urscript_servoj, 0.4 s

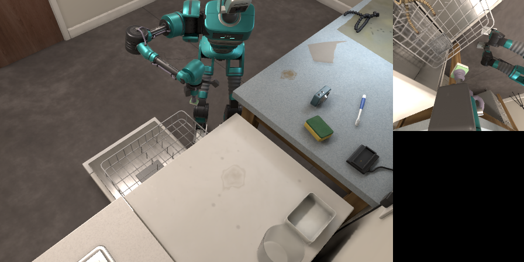R joints 137 46 -106 104 -80 83 -54, 425 -140 874, 0 0 -100, -94 -34 0, 0. Torso joints 330. Camera 1295 -111 1870, -58 -1 -82, -5 100 3
servoj([2.3893, 0.7961, -1.8424, 1.8077, -1.4038, 1.4494, -0.9449])
rq_move(255)
set_torso([0.330])

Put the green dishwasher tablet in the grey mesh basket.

servoj([2.3488, 0.8047, -1.7795, 1.8114, -1.4321, 1.4834, -0.9372])
set_torso([0.322])
